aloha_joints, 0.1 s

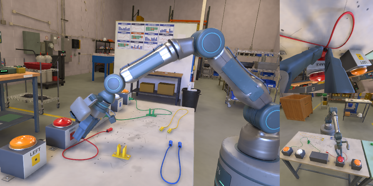R joints -7 42 81 13 25 13, 792 123 48, 51 16 -84, 19 94 29, 12. Torso joints 95. Base. Camera 546 781 384, 3 -98 -22, -100 -5 7
[-0.130, 0.739, 1.419, 0.227, 0.430, 0.225, 0.13, 0.095, 0.000, 0.000, 0.000]

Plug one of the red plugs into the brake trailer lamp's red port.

[-0.126, 0.760, 1.381, 0.217, 0.441, 0.229, 0.00, 0.095, 0.000, 0.000, 0.000]
